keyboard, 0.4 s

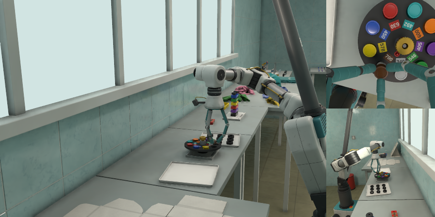R 213 463 1467, 0 100 0, 57 0 82, 20, tips 0 -16 199, 15 9 199, -14 8 199. Base. Camera 1361, 0 21 98, 100 2 0

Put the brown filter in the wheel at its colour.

> f14 w1 x15
